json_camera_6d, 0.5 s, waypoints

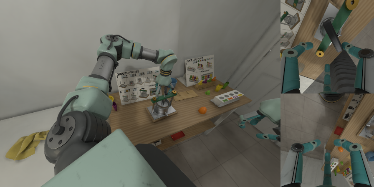R 434 131 361, 4 69 72, -20 -70 68, 42, tips 0 -29 147, 25 14 147, -24 15 146. L 144 -5 648, 0 73 68, 99 8 -9, 86, tips 0 51 147, 44 -26 147, -44 -25 147. Base. Head 48 43. Camera 694, 0 -73 -69
{"right": {"position": [0.434, 0.131, 0.361], "rotation": [-0.978, 0.176, -0.108, -0.202, -0.703, 0.682], "gripper": 0.042, "thumb": [0.000, -0.029, 0.147], "index": [0.025, 0.014, 0.147], "middle": [-0.024, 0.015, 0.146]}, "left": {"position": [0.144, -0.005, 0.648], "rotation": [0.115, -0.678, 0.726, 0.993, 0.077, -0.085], "gripper": 0.086, "thumb": [0.000, 0.051, 0.147], "index": [0.044, -0.026, 0.147], "middle": [-0.044, -0.025, 0.147]}, "base": [0.000, 0.000, 0.000], "head": [0.831, 0.753]}

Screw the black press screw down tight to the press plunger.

{"right": {"position": [0.434, 0.131, 0.361], "rotation": [-0.979, 0.176, -0.108, -0.201, -0.704, 0.681], "gripper": 0.042, "thumb": [0.000, -0.029, 0.147], "index": [0.025, 0.014, 0.147], "middle": [-0.025, 0.016, 0.146]}, "left": {"position": [0.154, -0.012, 0.655], "rotation": [0.115, -0.678, 0.726, 0.993, 0.077, -0.085], "gripper": 0.069, "thumb": [0.000, 0.052, 0.147], "index": [0.031, -0.018, 0.147], "middle": [-0.032, -0.018, 0.147]}, "base": [0.000, 0.000, 0.000], "head": [0.831, 0.753]}
